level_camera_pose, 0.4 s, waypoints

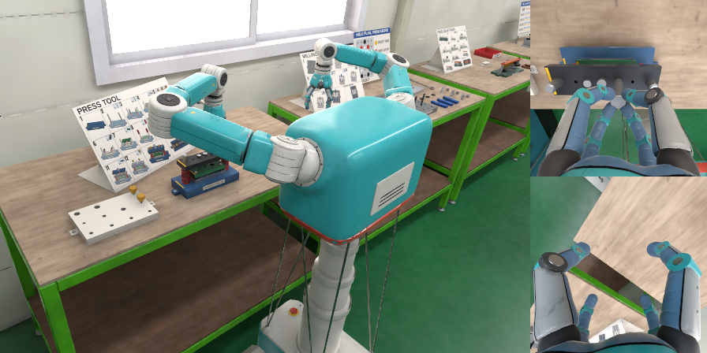R 250 587 1509, 1 100 0, -59 1 81, 94, tips 0 -53 123, 53 0 123, 0 54 123, -54 0 123. L -134 628 1239, -2 100 2, 8 -2 100, 14, tips 0 14 122, 15 0 122, 0 -13 123, -13 0 122. Base. Camera 801, 4 53 85, 100 -7 0
R563647627501600500441501581094t500500500i500500500m500500500r500500500 L467657560498600502508498600014t500500500i500500500m500500500r500500500 B500500500

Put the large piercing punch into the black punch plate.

R562647627501600500441501581094 L467658560498600502508498600000t500485492i478502487m502520489r519502489
